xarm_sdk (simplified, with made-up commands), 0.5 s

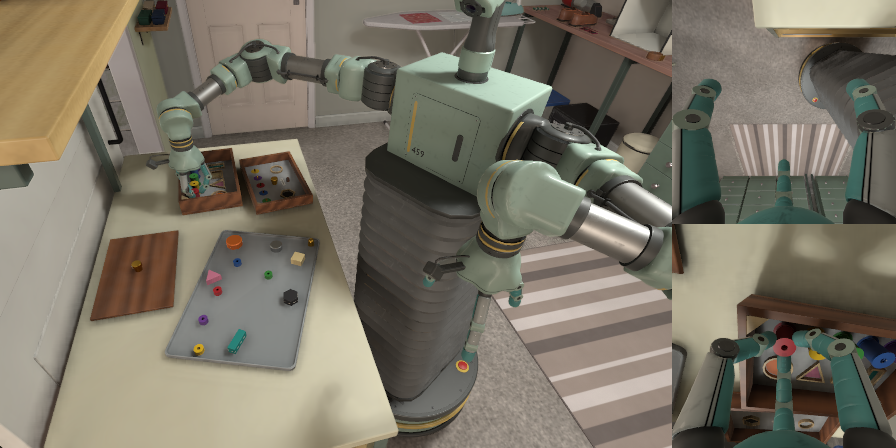R 436 -573 49, 0 0 -100, -74 -68 0, 22, tips 0 -18 146, 17 10 146, -16 10 147. L 363 268 240, 0 0 -100, 0 -100 0, 142, tips 0 82 147, 71 -41 147, -71 -41 147. Base. Camera 802 389 764, -53 -53 -66, -72 69 3
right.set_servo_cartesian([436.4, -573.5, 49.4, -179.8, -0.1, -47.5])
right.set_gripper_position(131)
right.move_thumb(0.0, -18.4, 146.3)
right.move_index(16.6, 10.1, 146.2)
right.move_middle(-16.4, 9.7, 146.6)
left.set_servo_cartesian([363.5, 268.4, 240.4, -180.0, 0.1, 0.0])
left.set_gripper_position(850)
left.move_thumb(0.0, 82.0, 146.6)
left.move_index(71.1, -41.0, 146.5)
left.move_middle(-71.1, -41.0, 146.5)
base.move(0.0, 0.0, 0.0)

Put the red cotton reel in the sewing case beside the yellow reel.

right.set_servo_cartesian([435.8, -573.2, 47.4, -179.7, 0.0, -47.5])
right.move_thumb(0.0, -20.0, 146.3)
right.move_index(16.8, 10.7, 146.2)
right.move_middle(-16.4, 10.3, 146.7)
left.set_servo_cartesian([363.4, 268.4, 240.4, -180.0, 0.1, 0.0])
base.move(-0.1, 0.0, 0.0)
